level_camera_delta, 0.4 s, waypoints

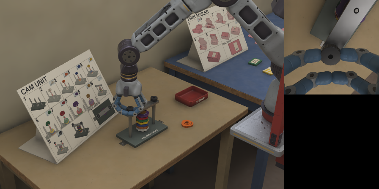R -43 835 1332, 0 100 0, 98 0 -20, 21, tips 18 -19 131, 18 18 131, -18 6 127, -18 -6 127. Base. Camera 1746, 0 49 87, 100 -1 0

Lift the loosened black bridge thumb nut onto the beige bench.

R501497500500498500485t500510494i500481490m500492495r500508495 B500500500
